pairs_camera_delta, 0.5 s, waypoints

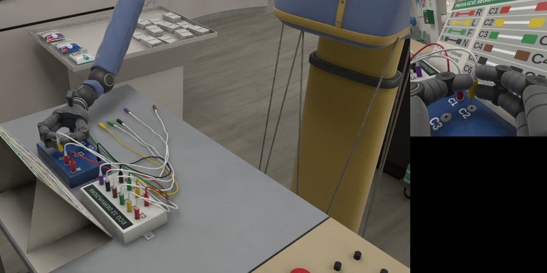R -418 16 1319, -8 56 -83, -100 -7 5, 1, tips 0 -19 160, 15 4 161, -15 5 162. Base. Camera 836, 3 -84 -54

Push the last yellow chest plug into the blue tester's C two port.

position x=-5 y=+13 z=+6 grip=-1 thumb thumb_x=+0 thumb_y=+7 thumb_z=-3 index index_x=+0 index_y=-4 index_z=-2 middle middle_x=+0 middle_y=-4 middle_z=-2 | base forward=+0 left=+0 turn_left=+0.0
